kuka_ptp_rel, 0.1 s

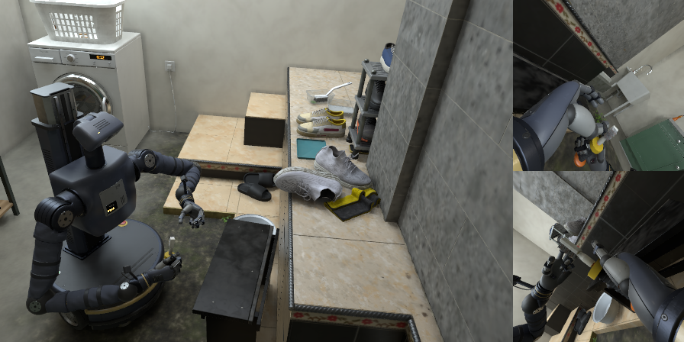R joints 1 29 -28 114 121 -28 -2, 412 -1 461, -20 97 12, 98 18 13, 0, tips 67 96 77, 22 51 90, 5 42 85, -11 42 80, -29 46 71. L joints 19 58 -39 143 -3 -28 149, 435 65 581, 22 -98 0, -98 -22 0, 37, tips 15 -21 124, 24 -72 125, 7 -72 125, -10 -41 66, -21 -39 60. Torso joints 169. Base. Camera 1162 -878 1564, -36 77 -53, 89 46 6

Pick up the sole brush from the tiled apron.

R: PTP_REL {A1 -0.03, A2 -0.12, A3 0.13, A4 0.00, A5 -0.24, A6 -0.11, A7 0.21}
R: SET_index({index_x -0.2, index_y -1.4, index_z -0.6})
R: SET_little({little_x 0.0, little_y -0.7, little_z -1.1})
L: PTP_REL {A1 -0.04, A2 -0.06, A3 0.12, A4 -0.01, A5 0.20, A6 0.00, A7 -0.19}
L: GRIP(36.0)
SET_torso({t1 9.0})
